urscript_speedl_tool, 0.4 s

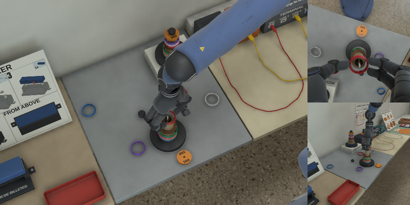R -1 1444 739, -4 100 0, -79 -3 -61, 46, tips 0 -36 160, 15 32 160, -15 32 160. Base. Camera 1584, -3 88 48, 100 3 0

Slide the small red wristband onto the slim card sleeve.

speedl(in_tool([0.000, -0.003, 0.017, -0.03, -0.04, 0.00]), a=5)
rq_move(183)
set_thumb([0.000, 0.000, 0.000])
set_index([0.000, 0.000, 0.000])
set_middle([0.000, 0.000, 0.000])
set_base([0.000, 0.000, 0.000])
